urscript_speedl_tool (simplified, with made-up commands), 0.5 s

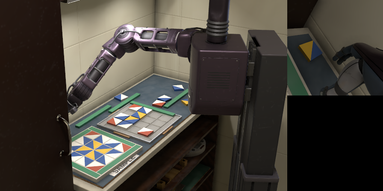R -331 866 1508, -5 100 1, -98 -5 19, 61, tips 12 2 105, 20 76 105, 5 76 105, -8 34 55, -18 33 50. Base. Camera 933, 0 43 90, 100 -1 0

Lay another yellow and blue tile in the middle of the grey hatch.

speedl(in_tool([0.098, 0.071, 0.044, 0.06, -0.01, 0.48]), a=5)
rq_move(61)
set_thumb([0.000, 0.000, 0.000])
set_index([0.000, 0.000, 0.000])
set_middle([0.000, 0.000, 0.000])
set_ring([0.000, 0.000, 0.000])
set_little([0.000, 0.000, 0.000])
set_base([0.000, 0.000, 0.000])
